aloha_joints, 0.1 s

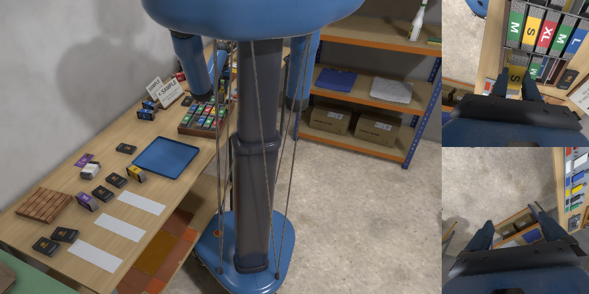R joints 20 -6 136 0 -111 33, 396 -332 251, 30 -11 -95, 78 60 18, 94. L joints -24 15 91 0 -106 0, 485 38 138, -1 1 -100, 40 91 1, 30. Torso joints 790. Base. Camera -1069 241 1040, 77 -9 -63, -14 -99 -3
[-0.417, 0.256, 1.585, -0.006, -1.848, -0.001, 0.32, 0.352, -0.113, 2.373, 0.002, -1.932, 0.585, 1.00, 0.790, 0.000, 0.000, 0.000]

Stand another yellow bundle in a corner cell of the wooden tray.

[-0.449, 0.284, 1.502, -0.002, -1.789, 0.022, 0.24, 0.351, -0.114, 2.374, 0.002, -1.932, 0.585, 1.00, 0.790, 0.000, 0.000, 0.000]
